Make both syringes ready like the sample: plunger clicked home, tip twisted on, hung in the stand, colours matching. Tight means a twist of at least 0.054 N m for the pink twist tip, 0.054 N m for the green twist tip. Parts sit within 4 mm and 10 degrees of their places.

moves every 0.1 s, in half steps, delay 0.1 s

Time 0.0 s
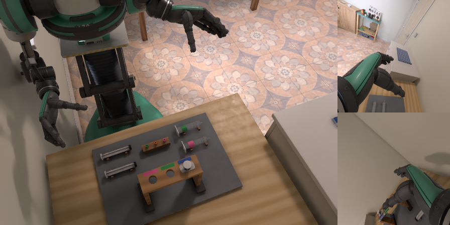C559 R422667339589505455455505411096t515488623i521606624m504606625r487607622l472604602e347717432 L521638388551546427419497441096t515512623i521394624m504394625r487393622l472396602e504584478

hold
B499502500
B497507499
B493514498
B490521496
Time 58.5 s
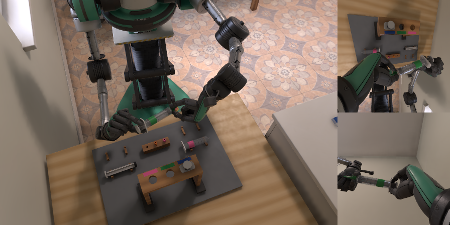C559 R470680342584471454477404518003t512535624i517562625m507545563r490543556l479538554e414725435 L496683357414538534481415549000t515464624i516443625m506456572r490460564l479460558e549674432

Lm500500497r500500497
Li503520491m500500497l501499498
Lm500500497r500500497l501499498
R500498500502500501500 L499498502494498495500
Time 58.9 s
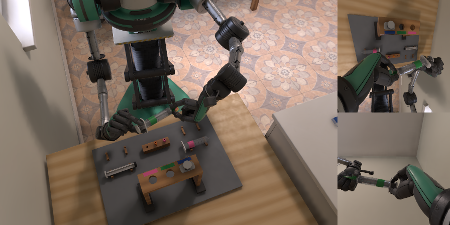C559 R470680342584471454477404518003t512535624i517562625m507545563r490543556l479538554e414725435 L496683358414538534481415548000t516463623i518443625m506456569r491460561l479460555e549674432

R500498500503500502500 L499496502483496486500m500500497r500500497l500500498
R500500503505502504500 L498494506469494478500
R500498503506502505500 L497492508457492471500m500500497r499499498l500500498e544502528
R502498504508502506500 L495492509452490467500e546498529
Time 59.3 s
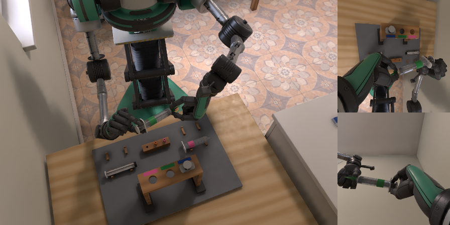C559 R470680342584474453479404515003t512535624i517562625m507545563r490543556l479538554e414725436 L496683358418552524470425559000t517463623i521444625m506456565r491460558l479459553e552675434

R500496503508502506500 L494490508452490464500
R500500503508502506500 L494494508452490464500t501481492m500499498r500499499l500499499
R500498500508502506500 L492494507452492464500
R502498501508502506500 L492496507451492466500
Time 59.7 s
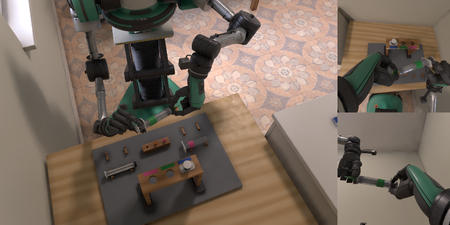C559 R470680342585480451483402510003t512535624i517562625m507545563r490543556l479538554e411727438 L496682358434575497450459576000t517463623i521443625m506455563r490459557l478459552e560674440

R502498501508502506500 L494496508451490466500t502481493i499521491r500498499
R502498501508502506500 L493498509451490466500
R502498501508502506500 L491500508452490464500
R500498500508502506500 L492502507450490463500
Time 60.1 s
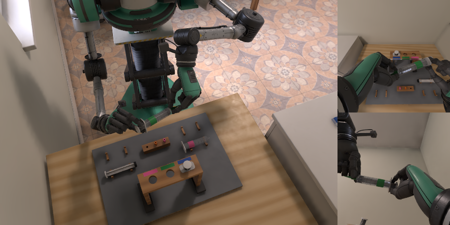C559 R470680342585487448487401505003t512535624i517562625m507545563r490543556l479538554e409728439 L495682358455583466440500580000t517464624i520444625m506455562r490457556l478458551e564675443

R500498500508500506500 L493502505450490463500t503480492e502502501
R502498501508502506500 L493504505452490464500
R502498501509502507500 L493504505452490464500
R502498501508502506500 L493506505452490464500
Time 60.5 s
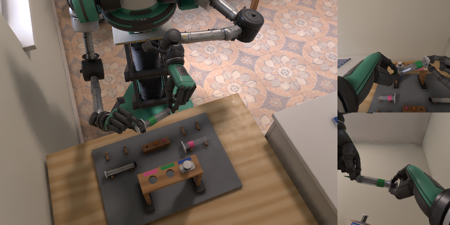C559 R470680342584493447492400499003t512535624i517562625m507545563r490543556l479538554e405728440 L495682358479575437440541569000t518464624i520444625m506455562r490457556l478458551e565676444

R499498502508502506500 L493506505450490463500e485512490
R502498501508502506500 L495508503450490463500e483512489
R502496501508502506500 L495508503450490463500e480512487
R502496501508502506500 L496510502452488464500e477516484
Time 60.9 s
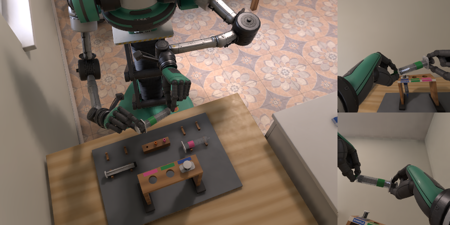C559 R470680342584500446496400494003t512535624i517562625m507545563r490543556l479538554e401728440 L494682359500552414452575545000t518464624i520444625m506455562r490457556l478458551e563678442

R500496500508502506500 L496510499452488464500e475514483
R500496500508502506500 L497510498453490465500e476514486
R500498500506502505500 L497508498460492470500e477510487
R500498503505500504500 L498506499471494479500
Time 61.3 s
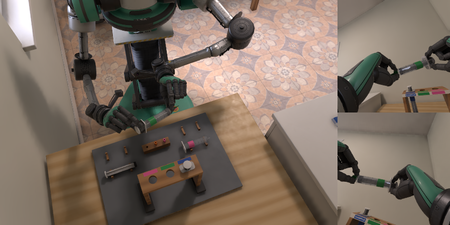C559 R470679342583507445500401488003t512535624i517562625m507545563r490543556l479538554e396727440 L494683359515520403470594515000t518464624i520444625m506455562r490457556l478458551e558681439

L500504500484496488500
R502498501 L501502498494498495500
hold
Lt504479491
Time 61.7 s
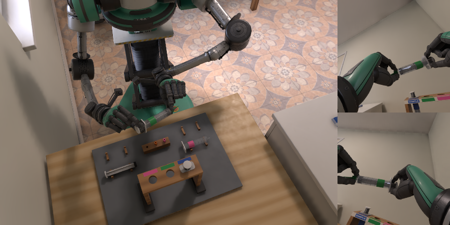C559 R470679342583509445502401487003t512535624i517562625m507545563r490543556l479538554e394727439 L494683359518508402477597504000t518464624i520444625m506455562r490457556l478458551e556682438

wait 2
Lt501490496i499511495
Lt499500500i500501500
Lt499501500i500499500
Lt500501500i501498500
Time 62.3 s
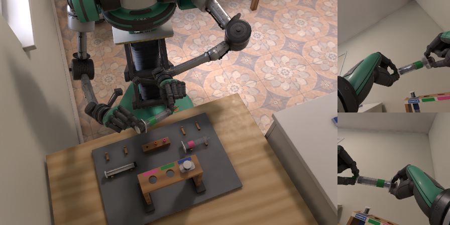C559 R470679342583509445502401487003t512535624i517562625m507545563r490543556l479538554e394727439 L494683359518508402477597504000t518465624i520443625m506455562r490457556l478458551e556682438

Lt501502500i501498500
Lt501502500i501498500
Lt499509500i499490500m500501504r500502504l500501501
Lt498508500i497488499m500502507r500501503l501502505
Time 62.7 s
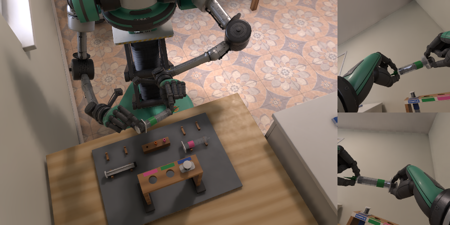C559 R470679342583509445502401487003t512535624i517562625m507545563r490543556l479538554e394727439 L494683359518508402477597504004t518467624i521441626m506455562r490457556l478458551e556682438

Lt497506500i495490499m500501508r500502507l500501504
Li496497500m500500506l500501503
Li498501500m500500505r500500504l500500502
Lr500500502
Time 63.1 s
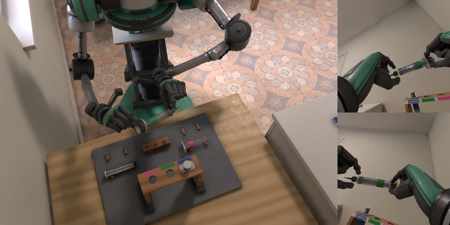C559 R470679342583509445502401487003t512535624i517562625m507545563r490543556l479538554e394727439 L494683359518508402477597504017t516474624i516429625m506457571r490459562l478460555e556682438

Li499501500r500500502l500500502
hold
Lr500500502l500500502
L500498500502500501500
R500500500498500499500 L500496500511502509500
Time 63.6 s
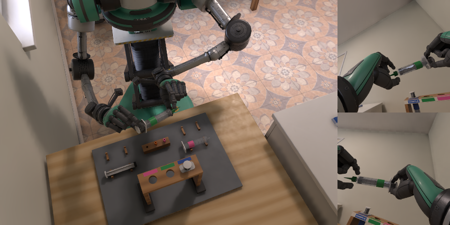C559 R470679342583509445502401487003t512535624i517562625m507545563r490543556l479538554e394727439 L494683359518508402477597504016t515475624i515430625m507457574r490459566l478460558e556682438

R500500500495500496500 L503494500525506517500l501501501
R499502502492498494500 L503492500537508524500
R499502502491498493500 L506490499545510531500e523484513
R502500501491498493500 L504490498547510535500e521480512
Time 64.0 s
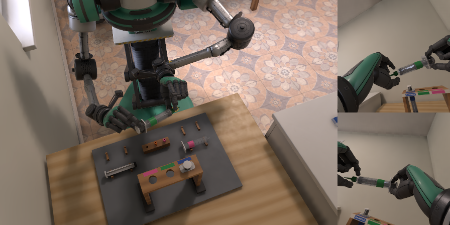C559 R470680342584504445499400490003t512535624i517562625m507545563r490543556l479538554e397727440 L494683358512529405465591523016t515475624i515430625m507457574r490459566l479461560e559682440

R500500500491498493500 L504490498547510535500e521482512
R500500500489498491500 L502492497548510533500e518484512
R500502500491498493500 L505494497549510534500e518484512
R502500501491498493500 L507494495549510534500
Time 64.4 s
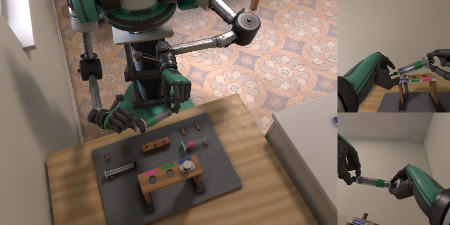C559 R470680342584496446493400497003t512535624i517562625m507545563r490543556l479538554e403728440 L495682358495559420449568553016t515475624i515430625m507457574r490459566l479461560e563678442

R500502500491498493500 L507496495549510534500
R500502500491498493500 L505496494548510533500
R500500500489496494500 L505496494547510535500e508486503
R500500500489498494500 L505498494548510536500e504486501
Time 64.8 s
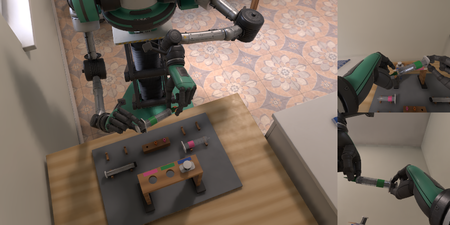C559 R470680342585488448488401504003t512535624i517562625m507545563r490543556l479538554e408728440 L495682358473578444440532574016t515475624i515430625m507457574r490459566l479461560e565676444

R501500498489498491500 L507498495548510536500e501490498
R501500498489498491500 L504500495548512536500e495492493
R500502500491498493500 L505502494548510536500
R500500500491498493500 L505500494548510536500
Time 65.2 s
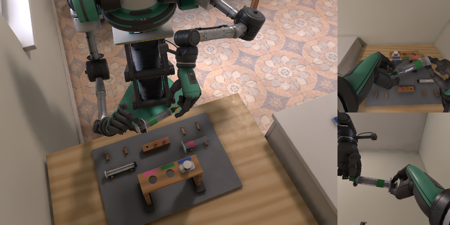C559 R470680342585480451483402511003t512535624i517562625m507545563r490543556l479538554e412727438 L495683358449582474443491582016t515475624i515430625m507457574r490459566l479461560e565674444

R500500500491498493500 L504502495547510535500
R500500500491496493500 L504502495547510535500
R500502500489498494500 L505504494549510534500
R500500500489498494500 L503504492549510534500
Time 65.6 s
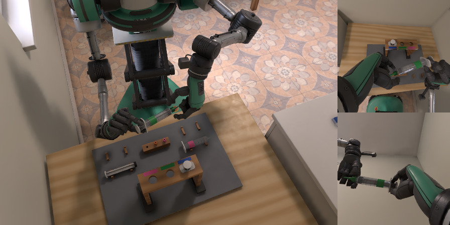C559 R470680342584472454478404517003t512535624i517562625m507545563r490543556l479538554e414725436 L495683357429571504456451575016t515475624i515430625m507457574r490459566l479461560e561674440

R500502500491498493500 L502506494547510535500
R500500500491496493500e504484483 L501506496547508535500
R500500500491498493500 L502506497547508535500
R498500499491498493500e495484481 L502504497542506531500
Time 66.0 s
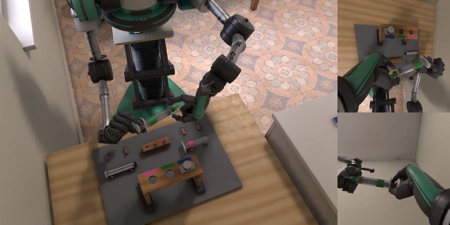C559 R470680342583465458473407524003t512535624i517562625m507545563r490543556l479538554e416723433 L495683357416545529476420555016t515475624i515430625m507457574r490459566l479461560e554674435

R500500500492498494500 L502504497534506525500
L501502498522504515500
R500498500 L500502500509502507500
hold
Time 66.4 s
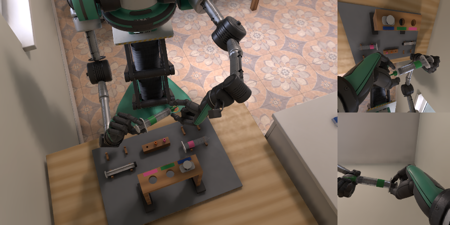C559 R470680342582460460469409527003t512535624i517562625m507545563r490543556l479538554e416720430 L495683357412525540491408538016t515475624i515430625m507457574r490459566l479461560e545672430

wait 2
R500500500
hold
L500498500501500498500t500496500i500504500
L499498502502500497500
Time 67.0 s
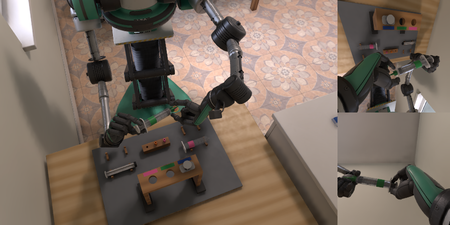C559 R470680342583460460469409527003t512535624i517562625m507545563r490543556l479538554e416720430 L495683357411524540492408538016t515475624i515430625m507457574r490459566l479461560e545672430

Li500504500
Lt499497500i500505500
L500498500
Lt500497500i501505500
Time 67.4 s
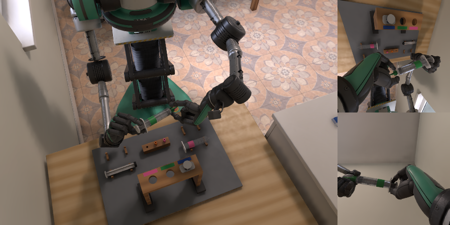C559 R470680342583460460469409527003t512535624i517562625m507545563r490543556l479538554e416720430 L495683357412525540490407537010t515471624i515435625m507457574r490459566l479461560e544672429

Lt500497500i500505500
Lt500497500i500505500
Lt500497500i500505500
Lt500497500i501505500
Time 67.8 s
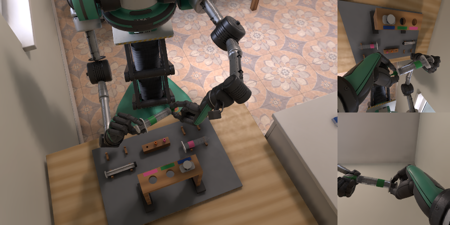C559 R470680342583460460469409527003t512535624i517562625m507545563r490543556l479538554e416720430 L495683357412525540490407537003t515467624i516441626m507457574r490459566l479461560e544671429

Lt500497500i500501500
Li501505498r500500499
Lt501491497i502511496m500500498r500500497l500499498
Lt502486495i503516494m500500497l501500497
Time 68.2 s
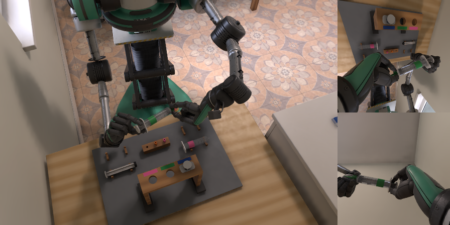C559 R470680342583460460469409527003t512535624i517562625m507545563r490543556l479538554e416720430 L495683357412525540490407537001t515466624i516442626m506457574r490459566l479461560e544671429

Lt502485495m500500497r500500497l501500497
Li502515494m500500497r500500497l501500497
Li502515494m500500497
Lm500500497r500500497l500500498
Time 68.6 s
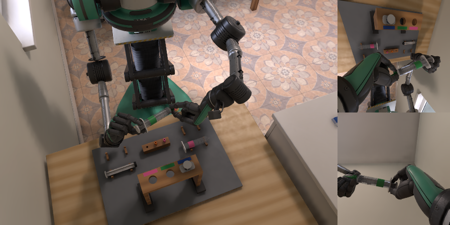C559 R470680342583460460469409527003t513535624i517562625m507545563r490543556l479538554e416720430 L495683357412525540490407537000t516464624i516445625m507457570r491459562l479461556e544671429

Lm500500497r499500497l500500498
hold
Lt501485495m500500497r500499497l500499498
Lt501481493i503518493m500500497r500499498
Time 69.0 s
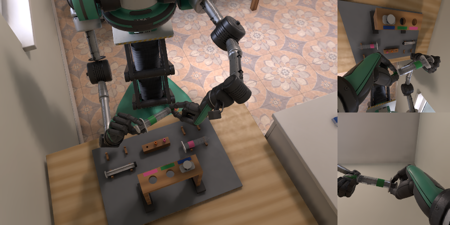C559 R470680342583460460469409527003t513535624i517562625m507545563r490543556l479538554e416720430 L495683357412525540490407537000t516465624i516445625m507457567r490460559l479461554e544671429

Lt503471486i506528485m500499498l500499499
Lt504467483i507532481m500499498r500499499l500499499
Lt504466483i507534480
Lr500499499l500499499
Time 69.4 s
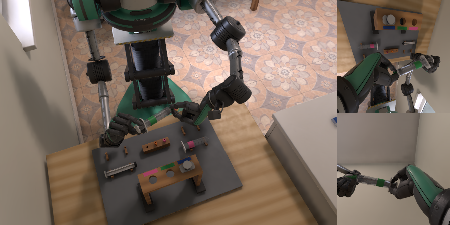C559 R470680342583460460469409527003t513535624i517562625m507545563r490543556l479538554e416720430 L495683357412525540490407537000t516463623i516446625m507455564r490458557l478459552e544671429

Lt504467483r499499499
Li507533481
hold
Ll501502502
hold
Ll502502502
Ll502502502
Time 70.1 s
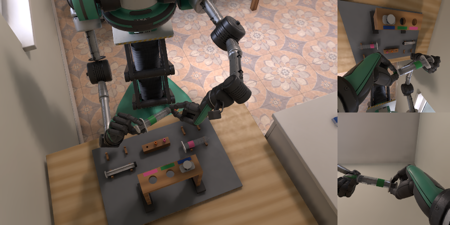C559 R470680342583460460469409527003t513535624i517562625m507545563r490543556l479538554e416720430 L495683357412525540490407537000t516463624i516446625m507455563r490457556l478459552e544671429

hold
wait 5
R500498500503502502500 L499498502492498494500
R500498503506502505500 L499496502484496488500
R500498503508502506500 L499494504477494484500
